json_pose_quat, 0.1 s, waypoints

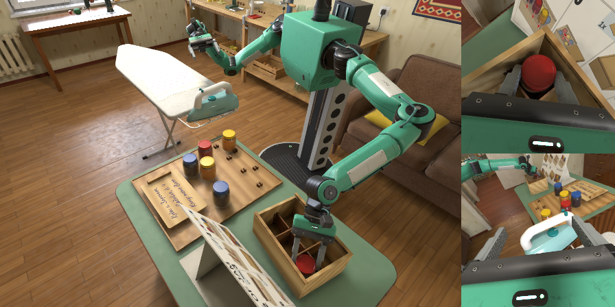R 558 -157 325, 4 96 -28, 99 -7 -10, 110. L 597 808 89, 43 51 -75, 77 -64 0, 55. Base. Camera 916 1042 803, -28 -69 -67, -93 38 -1
{"right": {"position": [0.558, -0.157, 0.325], "rotation": [0.436, -0.605, -0.523, -0.413], "gripper": 0.110}, "left": {"position": [0.597, 0.808, 0.089], "rotation": [0.148, -0.847, -0.398, -0.321], "gripper": 0.055}, "base": [0.000, 0.000, 0.000]}

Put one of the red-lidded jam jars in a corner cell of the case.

{"right": {"position": [0.557, -0.158, 0.325], "rotation": [0.437, -0.604, -0.523, -0.413]}, "left": {"gripper": 0.065}}
